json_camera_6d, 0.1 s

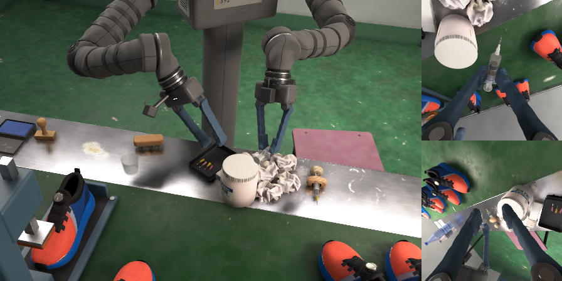R 4 -3 1061, 51 77 38, -67 9 74, 40. L 150 15 1120, -8 97 22, 74 21 -64, 16. Camera 956, 3 -75 -66
{"right": {"position": [0.004, -0.003, 1.061], "rotation": [-0.535, 0.632, -0.560, -0.670, 0.087, 0.737], "gripper": 0.040}, "left": {"position": [0.150, 0.015, 1.120], "rotation": [0.665, -0.111, 0.739, 0.742, 0.210, -0.636], "gripper": 0.016}}

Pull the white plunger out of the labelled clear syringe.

{"right": {"position": [0.044, -0.012, 1.057], "rotation": [-0.544, 0.681, -0.490, -0.604, 0.086, 0.792], "gripper": 0.040}, "left": {"position": [0.126, 0.006, 1.110], "rotation": [0.717, -0.082, 0.693, 0.694, 0.176, -0.698], "gripper": 0.000}}
